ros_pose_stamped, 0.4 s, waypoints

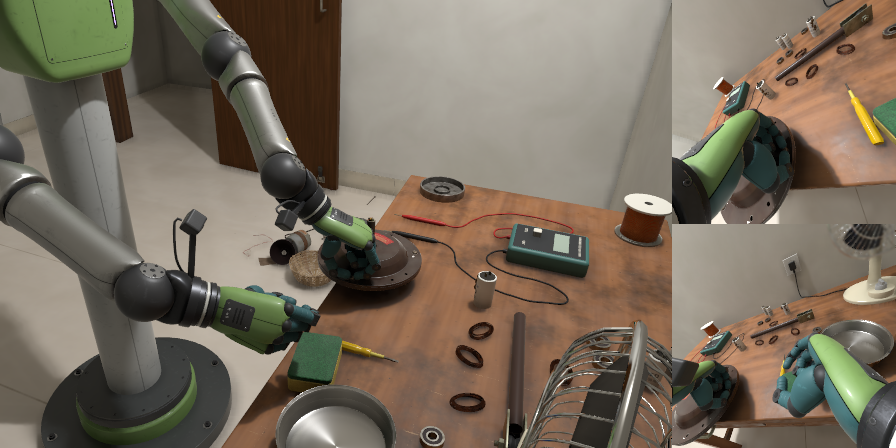R 731 -153 821, 8 86 -51, 100 -7 3, 5, tips 18 33 107, 18 61 108, 6 44 74, -10 40 66, -22 39 59. L 718 16 765, 7 4 -100, -88 -47 -8, 0, tips 17 -35 106, 19 -55 108, 6 -43 74, -10 -40 66, -21 -38 60. Camera 1103 -649 1318, -47 73 -50, 84 54 1
right_pose: {position: {x: 0.7312, y: -0.1526, z: 0.8210}, orientation: {x: -0.630, y: -0.596, z: -0.373, w: 0.329}}
right_gripper: {position: 0.0047}
right_thumb: {thumb_x: 0.0176, thumb_y: 0.0327, thumb_z: 0.1068}
right_index: {index_x: 0.0179, index_y: 0.0610, index_z: 0.1079}
right_middle: {middle_x: 0.0064, middle_y: 0.0436, middle_z: 0.0740}
right_ring: {ring_x: -0.0102, ring_y: 0.0405, ring_z: 0.0655}
right_little: {little_x: -0.0218, little_y: 0.0391, little_z: 0.0593}
left_pose: {position: {x: 0.7182, y: 0.0160, z: 0.7649}, orientation: {x: -0.856, y: 0.515, z: -0.021, w: 0.036}}
left_gripper: {position: 0.0000}
left_thumb: {thumb_x: 0.0167, thumb_y: -0.0354, thumb_z: 0.1065}
left_index: {index_x: 0.0186, index_y: -0.0552, index_z: 0.1084}
left_middle: {middle_x: 0.0062, middle_y: -0.0434, middle_z: 0.0741}
left_ring: {ring_x: -0.0101, ring_y: -0.0402, ring_z: 0.0657}
left_little: {little_x: -0.0214, little_y: -0.0385, little_z: 0.0599}

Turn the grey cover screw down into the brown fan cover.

right_pose: {position: {x: 0.7314, y: -0.1526, z: 0.8208}, orientation: {x: -0.630, y: -0.596, z: -0.373, w: 0.329}}
right_gripper: {position: 0.0048}
right_thumb: {thumb_x: 0.0177, thumb_y: 0.0318, thumb_z: 0.1068}
right_index: {index_x: 0.0180, index_y: 0.0614, index_z: 0.1078}
right_middle: {middle_x: 0.0063, middle_y: 0.0436, middle_z: 0.0737}
right_ring: {ring_x: -0.0102, ring_y: 0.0405, ring_z: 0.0657}
right_little: {little_x: -0.0216, little_y: 0.0390, little_z: 0.0592}
left_pose: {position: {x: 0.7175, y: 0.0167, z: 0.7648}, orientation: {x: -0.862, y: 0.505, z: -0.021, w: 0.039}}
left_thumb: {thumb_x: 0.0176, thumb_y: -0.0397, thumb_z: 0.1037}
left_index: {index_x: 0.0198, index_y: -0.0494, index_z: 0.1049}
left_middle: {middle_x: 0.0062, middle_y: -0.0435, middle_z: 0.0699}
left_ring: {ring_x: -0.0101, ring_y: -0.0402, ring_z: 0.0625}
left_little: {little_x: -0.0204, little_y: -0.0387, little_z: 0.0566}
